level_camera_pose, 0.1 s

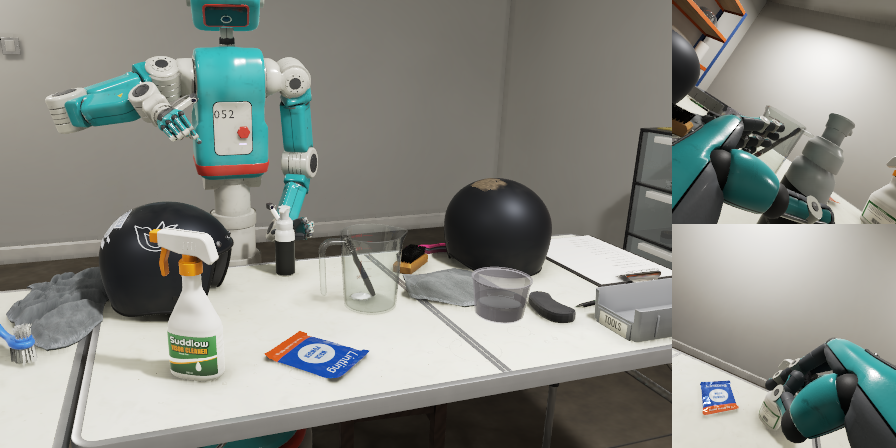R -251 155 1073, 67 71 -24, 15 -44 -89, 0, tips 14 29 53, 12 30 82, 4 29 49, -7 27 43, -15 26 40. L -100 372 1251, -25 -16 -95, -92 33 19, 63, tips 10 8 81, 14 -70 82, 2 -70 83, -9 -70 80, -18 -68 68. Camera 468, 0 28 96, 100 0 0
R437539518567571476515456411000t500500500i500500500m500500500r500500500l500500500 L475593563475484405408533519063t500500500i500500500m500500500r500500500l500500500

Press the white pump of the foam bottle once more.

Rt501500500i500501500r500499500l499500500 L477588569475484405408533519063i500499500m500501500r500501500l501501501
